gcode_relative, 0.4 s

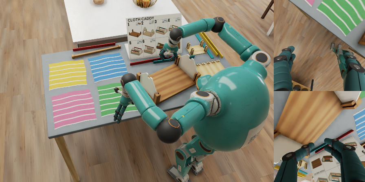R 452 32 1055, 21 -10 -97, 79 60 11, 26, tips 0 -22 145, 12 21 147, -12 21 147. L 261 497 1073, 1 2 -100, 19 -98 -2, 126, tips 0 75 145, 12 -74 147, -12 -74 147. Base. Camera -293 929 2090, 48 -42 -77, -62 -79 5

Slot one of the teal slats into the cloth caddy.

T1 G91 G1 X15.6 Y-56.2 Z-2.5 A2.2 B2.4 C-14.6 S25.9
